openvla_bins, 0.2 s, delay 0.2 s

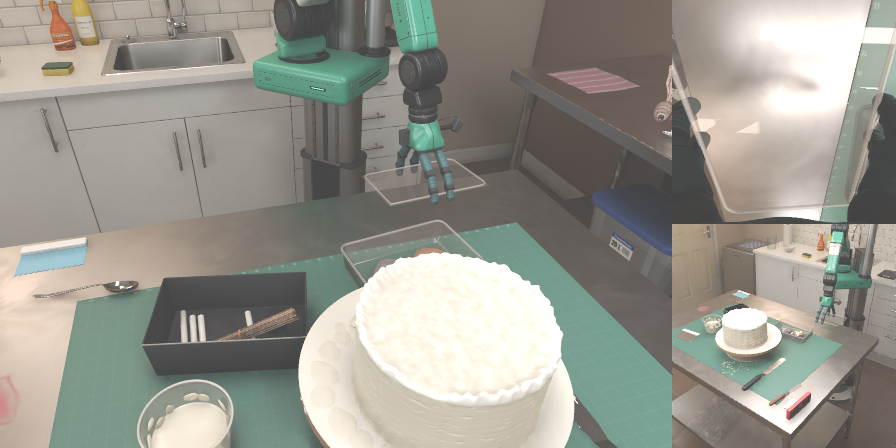R 193 -87 1116, 9 87 49, 32 44 -84, 126, tips 18 -82 141, 18 85 140, -18 86 139, -18 -83 140. Camera 638, 0 -82 -57

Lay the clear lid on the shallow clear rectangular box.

108 145 104 129 125 125 255 128 128 128 128 128 128 128 128 128 128 128 128
